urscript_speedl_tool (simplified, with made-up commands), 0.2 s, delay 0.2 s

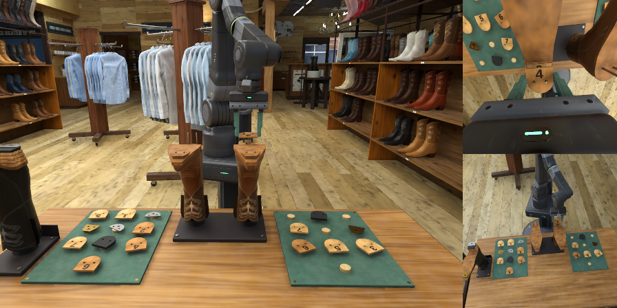R 49 199 912, 0 100 0, -100 0 2, 55. Base. Camera 1209, 0 28 96, 100 1 0

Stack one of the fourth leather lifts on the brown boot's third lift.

speedl(in_tool([-0.003, 0.002, 0.026, -0.01, -0.02, 0.01]), a=5)
rq_move(102)
set_base([0.000, 0.000, 0.00])
